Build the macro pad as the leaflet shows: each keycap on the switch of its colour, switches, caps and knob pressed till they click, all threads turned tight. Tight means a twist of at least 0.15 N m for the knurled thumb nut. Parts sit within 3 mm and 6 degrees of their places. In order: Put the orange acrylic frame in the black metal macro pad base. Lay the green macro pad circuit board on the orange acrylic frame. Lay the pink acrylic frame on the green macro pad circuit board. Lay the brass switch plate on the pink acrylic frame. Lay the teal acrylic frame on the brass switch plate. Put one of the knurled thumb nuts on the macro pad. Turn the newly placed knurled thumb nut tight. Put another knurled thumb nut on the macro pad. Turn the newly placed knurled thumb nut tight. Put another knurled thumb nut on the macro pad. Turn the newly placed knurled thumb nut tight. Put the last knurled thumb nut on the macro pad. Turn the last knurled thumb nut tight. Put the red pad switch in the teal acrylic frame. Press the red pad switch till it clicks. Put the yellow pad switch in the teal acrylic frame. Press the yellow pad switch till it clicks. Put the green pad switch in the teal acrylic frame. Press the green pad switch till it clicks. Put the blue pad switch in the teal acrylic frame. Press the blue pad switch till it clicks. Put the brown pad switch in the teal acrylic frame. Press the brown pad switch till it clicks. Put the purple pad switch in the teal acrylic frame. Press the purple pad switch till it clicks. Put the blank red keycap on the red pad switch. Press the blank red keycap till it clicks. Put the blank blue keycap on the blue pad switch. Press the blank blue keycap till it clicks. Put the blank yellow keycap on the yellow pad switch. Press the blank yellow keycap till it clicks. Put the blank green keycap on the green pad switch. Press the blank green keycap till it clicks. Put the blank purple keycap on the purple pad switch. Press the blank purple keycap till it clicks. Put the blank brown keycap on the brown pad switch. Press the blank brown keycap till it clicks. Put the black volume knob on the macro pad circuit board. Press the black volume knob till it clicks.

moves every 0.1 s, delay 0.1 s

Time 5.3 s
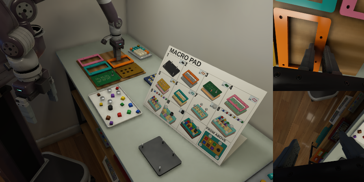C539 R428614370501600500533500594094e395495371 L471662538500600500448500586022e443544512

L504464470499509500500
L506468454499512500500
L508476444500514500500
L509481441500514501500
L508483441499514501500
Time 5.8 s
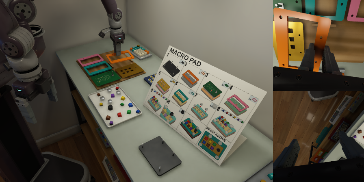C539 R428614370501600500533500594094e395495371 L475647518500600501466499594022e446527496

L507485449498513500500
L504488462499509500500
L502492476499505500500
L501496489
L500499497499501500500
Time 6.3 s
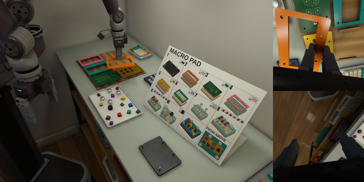C539 R428614370501600500533500594094e395495371 L479641497500600500482500598022e448522485

hold
hold
B502498501
B509492506
B518483513
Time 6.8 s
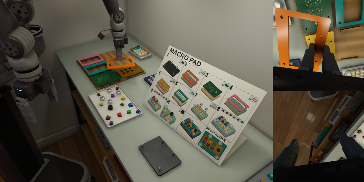C539 R428614370501600500533500594094e396495369 L479641497500600500482500598022e448522484

B527474519
B535467524
B541462528
B545458530
L500500500 B546457531
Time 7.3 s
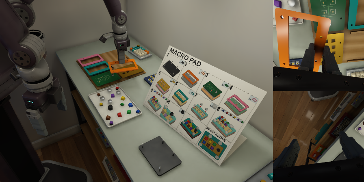C539 R444614354501600500525500597094e414495350 L484641485500600500474500597022e455522469

B546458531
L499499500 B542462529
B537466525
B529472520
B521480515
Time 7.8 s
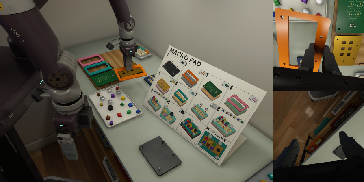C539 R467614337501600500514500599094e435495331 L492641471500600500464500593022e464522453

B512489508
hold
hold
hold
hold
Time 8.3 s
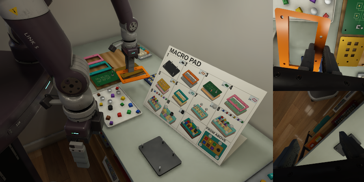C539 R470614335501600500512500599094e438495328 L493641470500600500462500592022e465522451

hold
hold
hold
hold
hold
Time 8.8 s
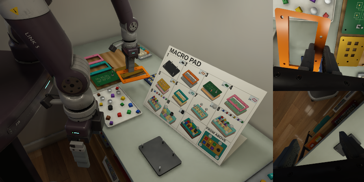C539 R471614334501600500512500599094e438495328 L494641469500600500462500592022e466522451

hold
R497498487500505500500 L501488492500504500500
R494496474500510500500 L504477483500510500500
R491494462500515500500 L507472469500515500500
R489494456500517501500 L510474456500519500500
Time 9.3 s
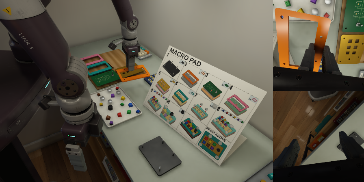C539 R469613327501600500522500598094e436494323 L495635465500600500471500596022e465516445

R490494462500515501500 L512484448500520500500
R493496474499511500500 L513494445499519500500
R496498487499506500500 L514499444499518500500
L514500445499518500500
L514500445498518500500
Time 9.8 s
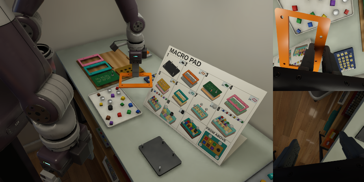C539 R466611313500600500541499591094e434492317 L503629436500600501506499600022e468512426

L514500444498519500500
L514500443499519500500
L514499443499518500500
L514499443499518500500
R499499500 L515500443499519499500
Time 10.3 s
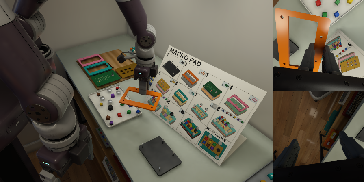C539 R466611313500600500541500591094e434492317 L511629406499600501540500592022e472515407

L515502444499519499500
L514506445499519500500
L513519450499520500500
L511532457499521500500
L509542466499520500500
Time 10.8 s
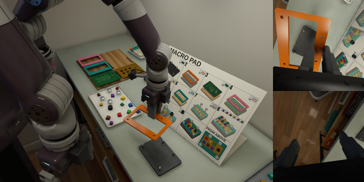C539 R466611313500600500541500591094e434492317 L519635377499600501570500571022e476528390

L507545474498518499500
L504538483498514499500
L502526489499509499500
L501513495500504499500
L499504499
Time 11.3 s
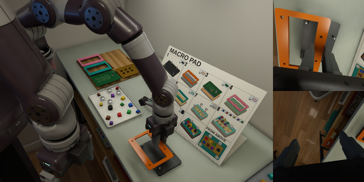C539 R466611313500600500541500591094e434492317 L522654365499600500586500551022e480544384

hold
hold
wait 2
L500500501
R498498501
L499499501
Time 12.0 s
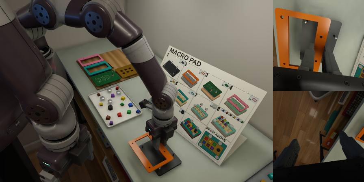C539 R466611313500600500541500591094e433492317 L522655365500600500586500551022e480545384

R499499501
L499499501
hold
L504501503
L514504507
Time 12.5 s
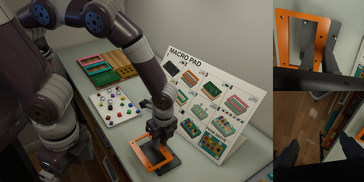C539 R466611313500600500541500591094e433492317 L523655366500600500586500551022e481545384

L520505509499500500500
L519505510
L514504507500499500500
L505503503
L500503500
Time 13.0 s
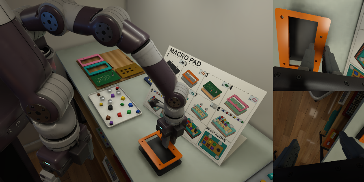C539 R466611313500600500541500591094e433492317 L531658370499600500586501551022e484553387

L499503500
L499503500
L499503501
L499502501
hold
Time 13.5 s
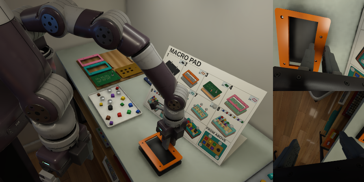C539 R466611313500600500541500591094e433492317 L531660370499600500586501551022e484555387

hold
L500500500
L501502500
L500502500
L499502501
L499502501
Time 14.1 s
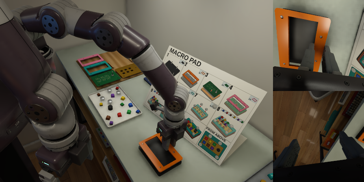C539 R466611313500600500541500591094e433492317 L531661369499600500586501551022e484556387

L498502502
L497502502
L496502502
L497503502
L498503501
hold
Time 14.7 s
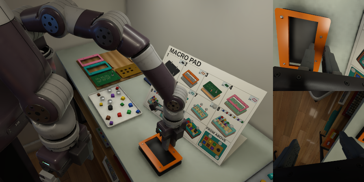C539 R466611313500600500541500591094e433492317 L531661369500600499586501551022e484555387

hold
hold
L498501500
L498500500
hold
L499501500
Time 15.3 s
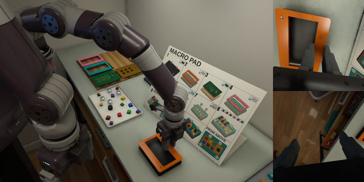C539 R466611313500600500541500591094e433492317 L531661369499600500586501551022e484556387

L499501501
L499500502
L499499503
L500499503
L499499502
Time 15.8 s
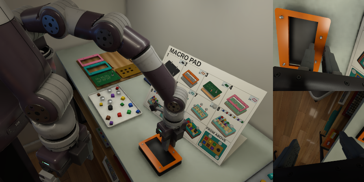C539 R466611313500600500541500591094e433492317 L531662370499600500586501551022e484556387

L499500501
hold
hold
hold
L499501501
L499504500
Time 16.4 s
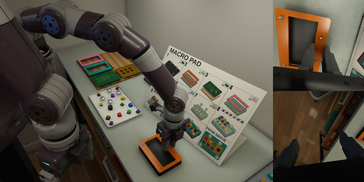C539 R466611313500600500541500591094e433492317 L531662370499600500586501551022e484557387

L499506501
L499507501
hold
L499501501
hold
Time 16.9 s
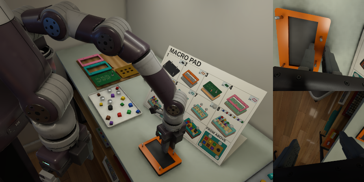C539 R466611313500600500541500591094e433492317 L531665370499600500586501551022e484559387

hold
L499500501500500500514
hold
hold
hold
L499491500
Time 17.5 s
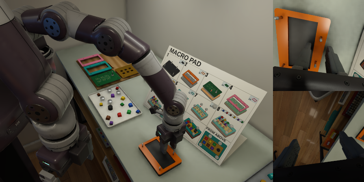C539 R466611313500600500541500591094e433492317 L531666370499600500586501551036e484560387

L499477500
L494469509500492500500
L486469525500476500500
L479478540501463500500
L474489551501457500500
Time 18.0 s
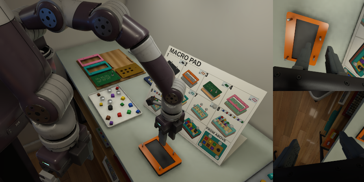C539 R466611313500600500541500591094e433492317 L528653376500600500572500570036e483542392

L471496556500456501500
L470498556500456501500
L470499556501455501500
L470499556501455501500
L471499555501455500500
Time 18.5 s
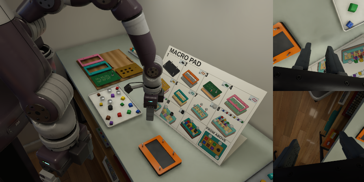C539 R466611313500600500541500591094e433492317 L513652406500600499498501600036e480531411

L471499556501455500500
L471498556501455501500
L471498556501455501500
L470499556501455501500
Re500500500 L470499555501455501500e489496544
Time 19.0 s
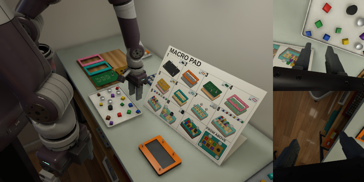C539 R466611313500600500541500591094e433492317 L498651436500600499424501565036e475527433

L471499555501455501500
L471499555501455501500
L471499556502455500500
L471499556502456500500
L471499555501456501500
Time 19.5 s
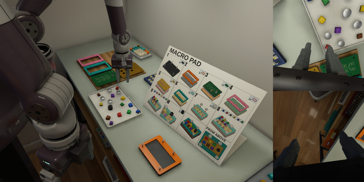C539 R466611313500600500541500591094e433492317 L482651466501600499401500487036e464527456

L472498554501456501500
L476500546501462501500
L482505531501474501500
L489506517501486501500
L495502507501494500500
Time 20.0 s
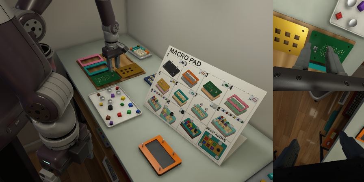C539 R466611313500600500541500591094e433492317 L470652489500600499428499430036e454530469

hold
hold
hold
hold
hold
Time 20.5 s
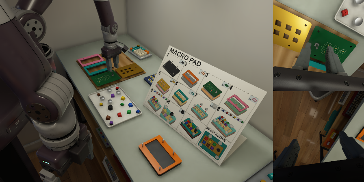C539 R466611313500600500541500591094e434492317 L469652490500600500431500428036e453530470

L499499498
hold
hold
hold
L496503504500500500488
L494508508
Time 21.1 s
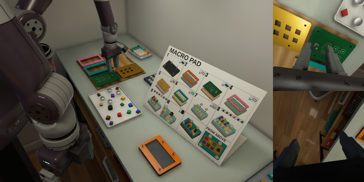C539 R466611313500600500541500591094e433492317 L469653490500600500430500428036e453531470

L495510506
L498510502501500500500
L499512499
L499514498
L499514499
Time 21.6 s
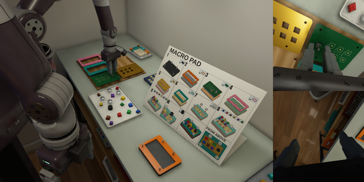C539 R466611313500600500541500591094e433492317 L468660492500600500431500428024e454537473

L499511500
L499506499
hold
L499498499
hold
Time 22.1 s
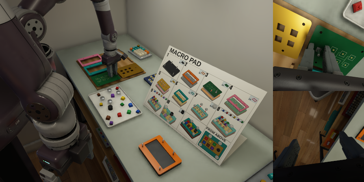C539 R466611313500600500541500591094e433492317 L468664492500600500430500428024e454540473

hold
hold
L499499499500500500476
hold
hold
hold
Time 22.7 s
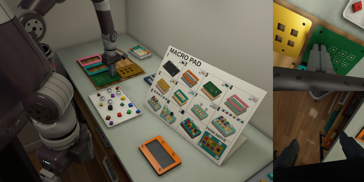C539 R466611313500600500541500591094e433492317 L468663492500600500430500428005e454540473

L499492499
L499478499
L504472489500504500500
L511476471500511500500
L518484456500516500500
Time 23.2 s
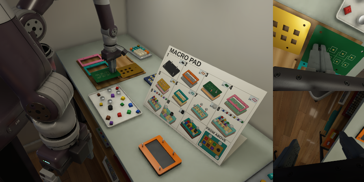C539 R466611313500600500541500591094e434492317 L471654487500600501425500434005e456531468

L522493448499518500500
L524498445499518500500
L524499445499518500500
L524499445499518500500
L523499444499518500500
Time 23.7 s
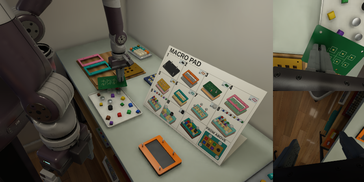C539 R466611313500600500541500591094e434492317 L484652458499600501407500462005e469528448

L523499444499518499500
L523500444499519499500
L524500444499519500500
L524500445499518500500
L524499444499518500500
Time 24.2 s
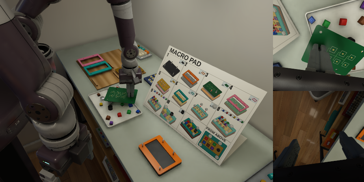C539 R466611313500600500541500591094e433492317 L497653428499600501400499496005e478528424

L524499445499518499500
L525499444499518499500
L525500444499519500500
L525500444499519500500
L524500445499518500500
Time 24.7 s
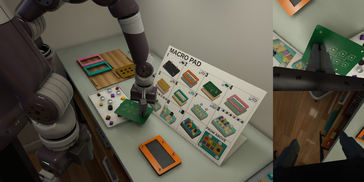C539 R466611313500600500541500591094e433492317 L511653398499600501405499530005e481533403

L524499445499518500500
L525499445499518499500
L525499445499518499500
L524500446499518500500
L520503454499516500500
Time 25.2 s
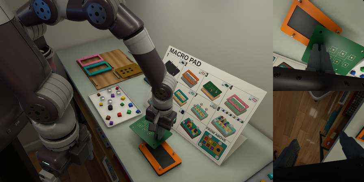C539 R466611313500600500541500591094e433492317 L525653368499600501420499560005e481544385

L514508468499512499500
L508508483499507499500
L503504494499503499500
hold
hold
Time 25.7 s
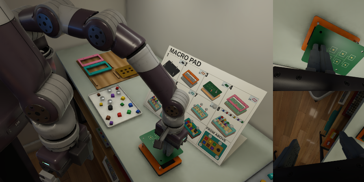C539 R466611313500600500541500591094e433492317 L529655359500600500428500570005e481552381

hold
hold
hold
L500499502
hold
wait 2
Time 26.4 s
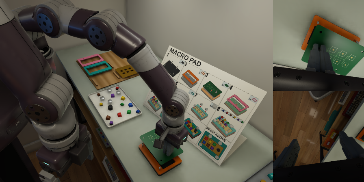C539 R466611313500600500541500591094e433492317 L529655359500600500428500570005e481552381

L497502492500501499500
L495504486
L495504489
L498503496500500499500
L499503501
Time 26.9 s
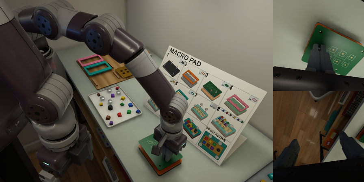C539 R466611313500600500541500591094e433492317 L528658355501600500429500570005e480555378

L499503502
L499503501
L499503500
hold
hold
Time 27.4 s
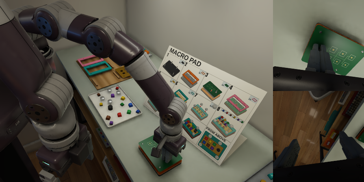C539 R466611313500600500541500591094e433492317 L528660355501600500429501570005e480556378

L499499501
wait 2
L500500501
L501501500
L500502500
L500502501500500500500
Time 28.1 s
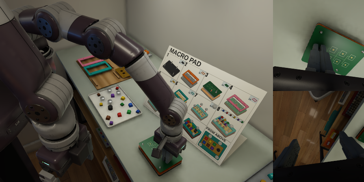C539 R466611313500600500541500591094e433492317 L528660355501600500429500570005e481557378

L499502501
L498502501
L497502501
L496503502
L497503501501500500500
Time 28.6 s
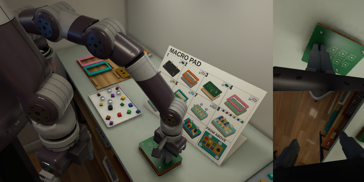C539 R466611313500600500541500591094e433492317 L528660355501600500429501570005e481557379

L498503501
hold
L499503501
hold
hold
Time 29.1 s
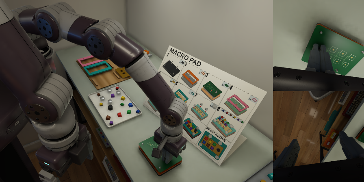C539 R466611313500600500541500591094e433492317 L528660355501600500429500570005e481558379

L498501500501500499500
L498500500502500498500
L498501500
L498502501
L499503502
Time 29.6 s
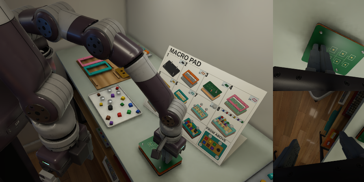C539 R466611313500600500541500591094e433492317 L528660355502600501429500570005e480557378

hold
L499503503
L499504504
L499504503
L499501501
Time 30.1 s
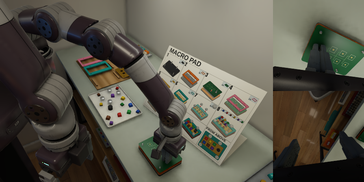C539 R466611313500600500541500591094e433492317 L528662355502600502429500570005e480558378

hold
L499499500
hold
hold
L499499501
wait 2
